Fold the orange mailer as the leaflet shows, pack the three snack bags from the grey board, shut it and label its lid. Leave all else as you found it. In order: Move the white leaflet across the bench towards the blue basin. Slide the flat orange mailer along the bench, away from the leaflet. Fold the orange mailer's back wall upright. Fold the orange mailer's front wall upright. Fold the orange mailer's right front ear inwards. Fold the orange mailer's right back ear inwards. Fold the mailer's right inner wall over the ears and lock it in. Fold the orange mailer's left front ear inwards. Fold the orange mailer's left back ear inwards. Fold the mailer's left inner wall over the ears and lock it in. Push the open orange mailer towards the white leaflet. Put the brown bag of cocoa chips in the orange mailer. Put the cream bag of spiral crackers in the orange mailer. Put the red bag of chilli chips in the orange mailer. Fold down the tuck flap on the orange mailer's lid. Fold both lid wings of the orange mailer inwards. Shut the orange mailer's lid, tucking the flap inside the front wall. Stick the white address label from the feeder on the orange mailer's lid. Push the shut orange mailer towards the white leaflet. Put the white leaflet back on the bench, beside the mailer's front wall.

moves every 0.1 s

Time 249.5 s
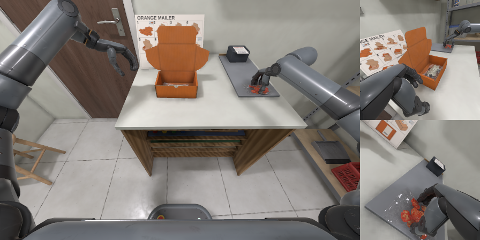C550 R606600391500600501500499600059t516513624i527584625m506592624r484583621e617562277 L447568378536588470435500424048t516486623i526421625m506421625r485421621e394552292 E500550

R501506500i499488500r501488500
Rt501503500i500500499m500498500r500502499
Rt501510499i500499499m500496500
Rt501515499i500496499m500495500
R500505500t501515499i499493500m500496500r500501500
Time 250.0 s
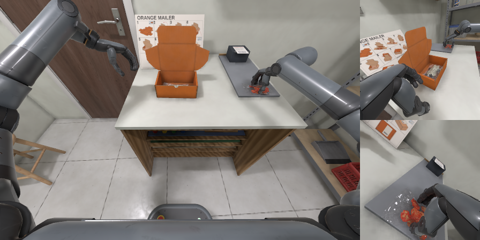C550 R606600391500600501500499600057t517513623i527581624m506591624r484581621e617562277 L447568378536588470435500424048t516486623i526421625m506421625r485421621e394552292 E500550

Rt500513499i499492500m500495500r500498500
Rt500512499i499492500m500495500r500497500
R501505500t501511498i499492499m500495500r500496500
Rt501511498i499492499m500495500r500496500
Rt501510498i499493499m500495499r500496500
